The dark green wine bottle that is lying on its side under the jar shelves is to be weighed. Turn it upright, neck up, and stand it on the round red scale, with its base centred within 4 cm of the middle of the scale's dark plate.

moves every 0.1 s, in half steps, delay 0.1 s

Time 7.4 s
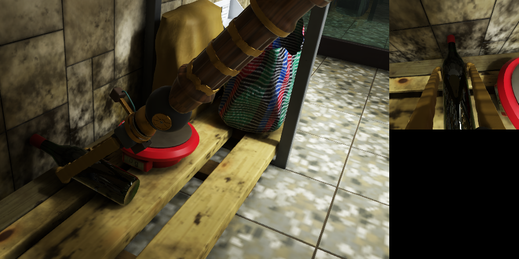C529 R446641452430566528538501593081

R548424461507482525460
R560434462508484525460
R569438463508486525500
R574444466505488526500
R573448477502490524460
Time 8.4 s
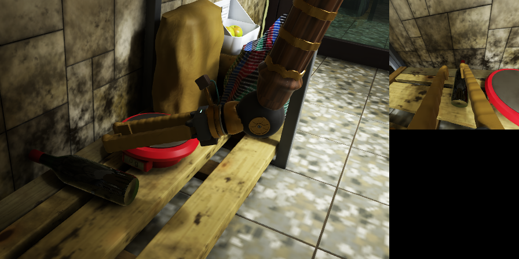C529 R471614440409536519521502598030

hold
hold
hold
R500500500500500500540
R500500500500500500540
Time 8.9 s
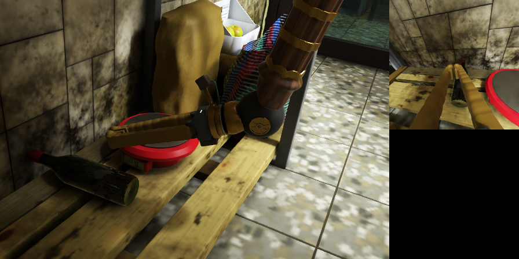C529 R471614440409536518520502598000

R500498500500500500540
R500498500500500500540
R500498500500500500540
R500500500500500500540
R500500500500500500540
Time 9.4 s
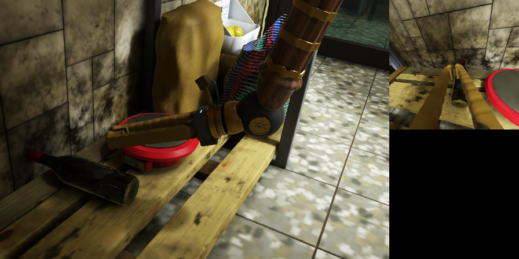C529 R471614440409536518520502598014

R500500500500500500540
R500498500500500500540
R500498500500500500540
R500498500500500500540
R500500500500500500540
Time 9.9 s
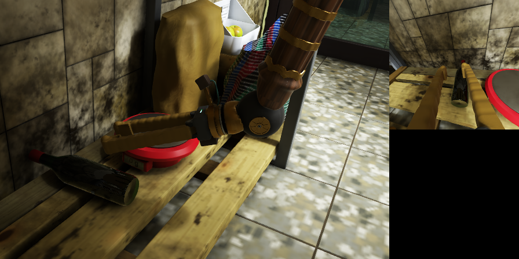C529 R471614440409536518520502598054

R500500500500500500540
R500500500500500500540
R500498500500500500540
R500498500500500500540
R500500500500500500540
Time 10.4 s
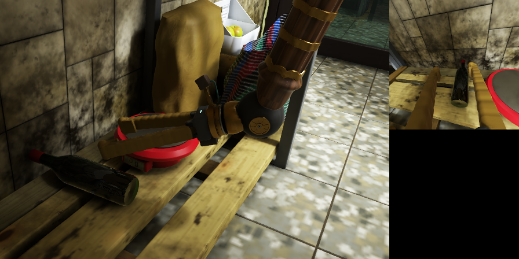C529 R471614440409537518520502598104

R500500500500500500532
hold
hold
hold
hold
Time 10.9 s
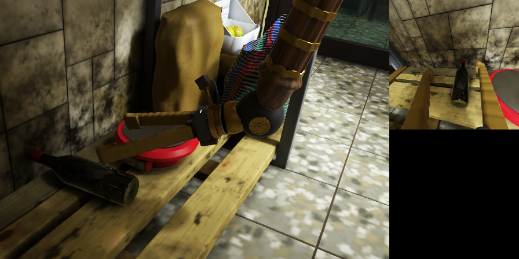C529 R471614440409537518520502598140

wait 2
R487518507498502494476
R472538518497504488500
R459556525495508483500
R454566529493510479500
R448578530492512477500
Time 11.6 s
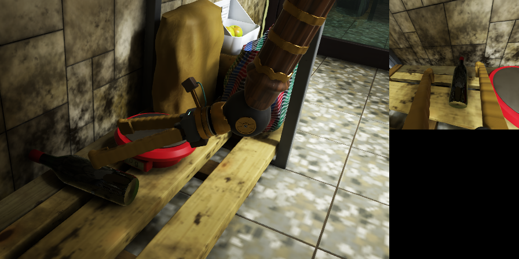C529 R464624444413545520524503597129

R442582532493512475500
R444580529495512474500
R449572526496514476500
R458562521497512482500
R465550515498510486500
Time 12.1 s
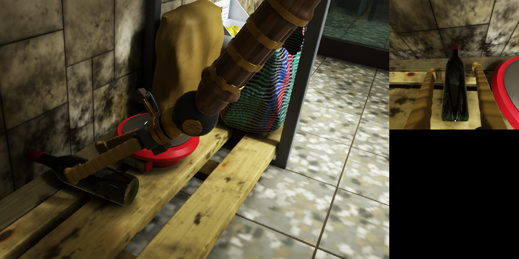C529 R451643452426562524533503594116

R474534513499508490500
R482522509500506494500
R491512506501504496500
hold
hold
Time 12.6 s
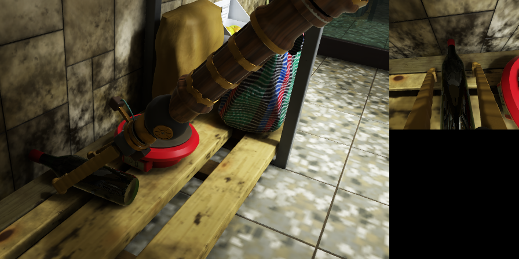C529 R445651455434569528539500592116

hold
R498500501501500502460
R500500500501500502460
R500500500500500500460
hold
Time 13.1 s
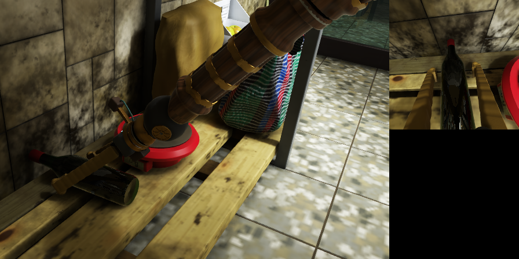C529 R445651455433569528539500592116

hold
R500498500500500500460
R500498500500500500460
R500500500500500500460
R502500501500500500460
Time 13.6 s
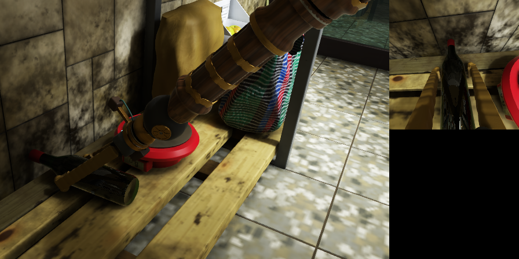C529 R444651455433569528539500592082

R502500501500500500490
R502500501500500500490
R502500501500500500490
hold
hold
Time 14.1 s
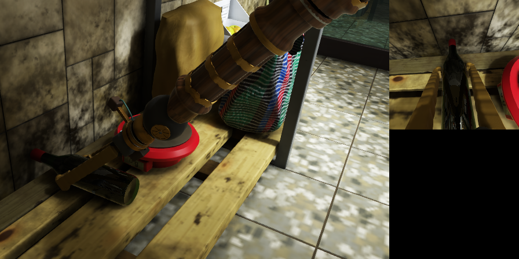C529 R444651455434569528539500592079

hold
R500500500
hold
hold
R503484495501496504500
R507466488502494508500
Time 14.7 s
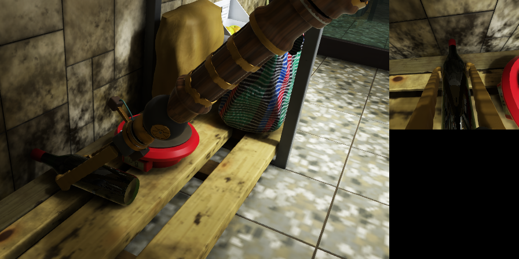C529 R445651454433568528539500592079

R512446482501492512500
R515430479502490514500
R524420473504486515500
R535410468507484519500
R547412465506486521500
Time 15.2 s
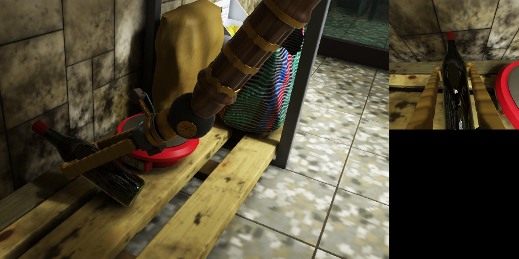C529 R450636449421556525531501595079

R557422467506488521500
R568434468505488519500
R573442473503490518500
R567446480500492516500
R555442488500494515500
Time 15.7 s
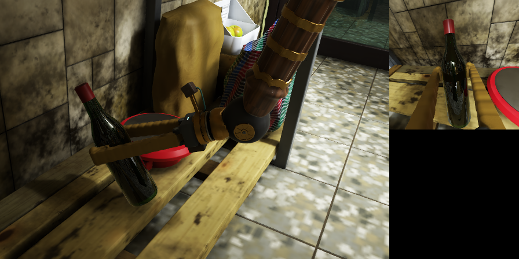C529 R468619441410538520522501597079

R541444498499496511500
R526452506498498507500
R510468506
R501484504
hold
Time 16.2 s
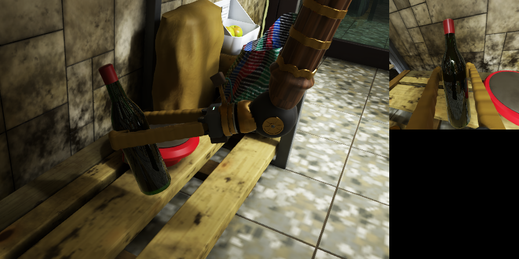C529 R475609441406531518520503598079

R502494499
R502492499
R500478506503500505500
R500462515506502515500
R504446524508502525500
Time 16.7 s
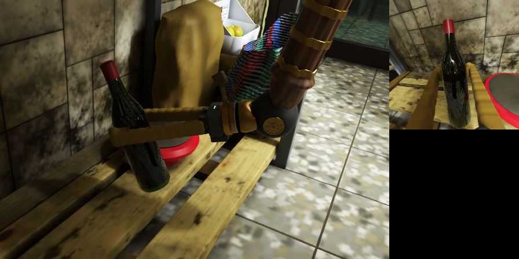C529 R475606442405525519520502598079

R506434531509504529500
R509426543509504533500
R511426557509506533500
R518444578508508529500
R523466595508510523500
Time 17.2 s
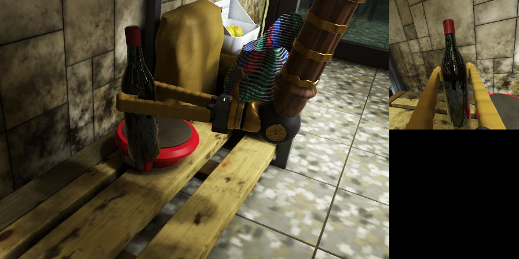C529 R478590453403497524524500597079

R525490605506510515500
R526506607502510508500
R525512603501510504500
R523514597501512502500
R519512582500510500500
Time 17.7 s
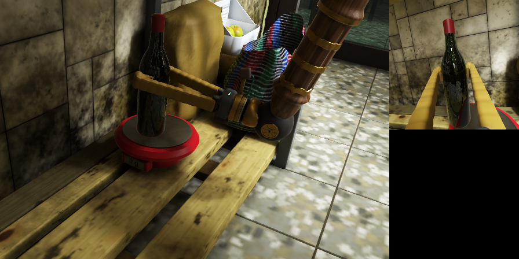C529 R485590484407484532533499595079

R516510568501508498500
R509506551501506498500
R507504535
R505500519499504498500
R500496506
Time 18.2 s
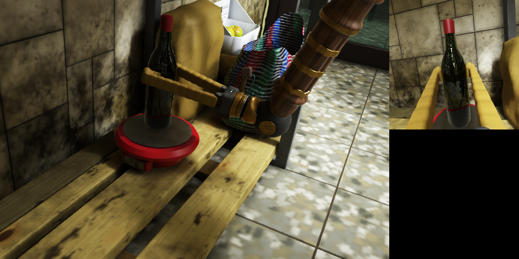C529 R488593496408484536537498593079

hold
hold
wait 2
R500498500
R500502500
R500504500
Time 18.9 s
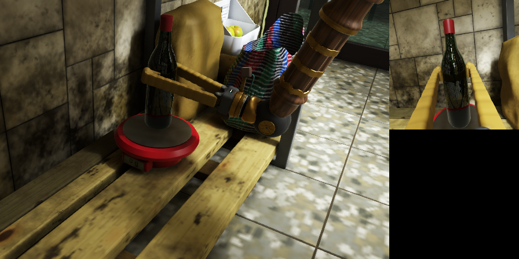C529 R488593496408484537537498593079

R500504500
R500506500
R500506500
R500506500
R500506500
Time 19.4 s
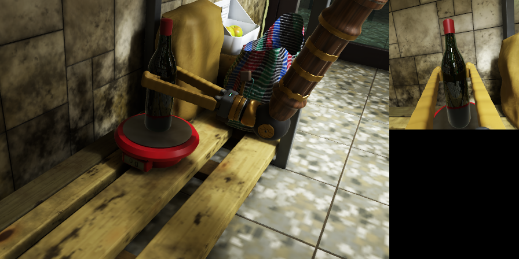C529 R488596496408484537537498593079

R500506500
R498504501
R498504501
R500494500
hold
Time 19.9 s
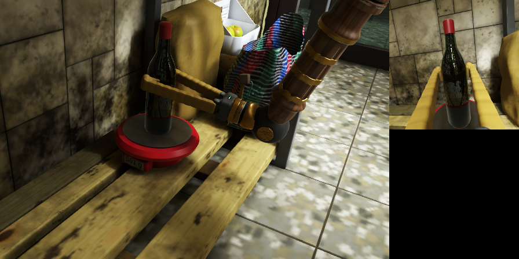C529 R487598496408485537537498593079

hold
hold
hold
hold
R500498500500500500521
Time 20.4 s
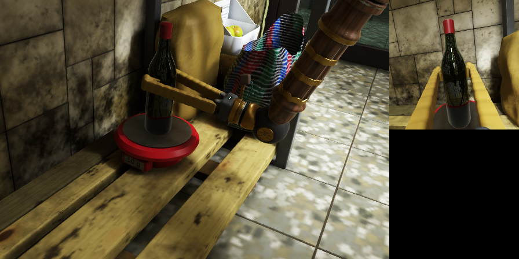C529 R488598496408484537537498593079

hold
hold
hold
hold
hold
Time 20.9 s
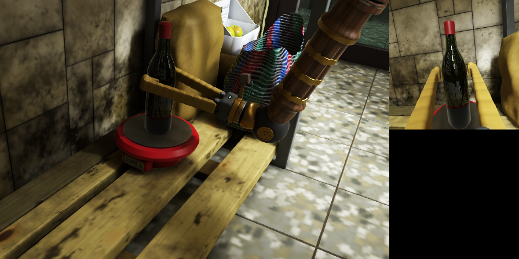C529 R488597496408484537537498593099

R505500497500500500540
R522496490
R545490482
R566484475
R578480467
